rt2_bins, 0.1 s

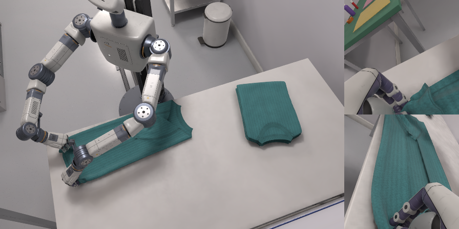R 624 -79 27, -1 1 -100, -40 92 1, 0, tips 14 38 125, 25 48 125, 4 51 125, -13 47 122, -28 49 109. L 754 65 28, 1 0 -100, -85 52 -1, 1, tips 14 -38 125, 20 -54 126, 4 -53 126, -13 -47 122, -28 -49 109. Base. Camera 843 683 1333, -41 -22 -89, -42 91 -4

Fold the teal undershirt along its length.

0 127 129 134 126 125 128 255 128 128 128 128 128 128 128 128 128 128 128 128 128 128 128 127 129 134 126 127 128 255 128 128 128 128 128 128 128 128 128 128 128 128 128 128 128 128 128 128
